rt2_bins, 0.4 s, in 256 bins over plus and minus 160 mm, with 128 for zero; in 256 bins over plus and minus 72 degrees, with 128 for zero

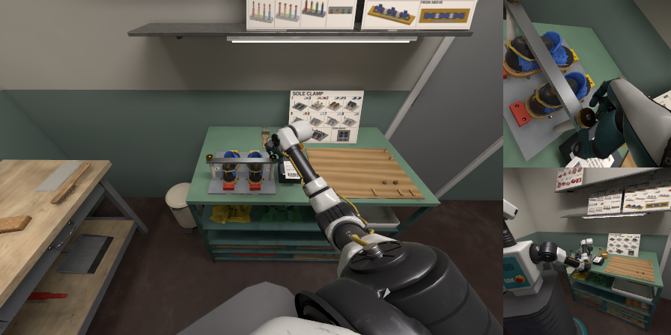R 545 -434 151, 0 1 -100, 100 -1 0, 25, tips 16 19 106, 16 74 108, 7 43 74, -10 40 66, -21 39 60. Base. Head -30 45. Camera 62 -46 710, 61 -35 -71, -50 -87 0

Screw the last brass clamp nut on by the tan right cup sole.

0 128 128 128 128 128 128 207 129 131 128 128 123 128 128 128 128 128 128 128 128 128 128 128 128 128 128 128
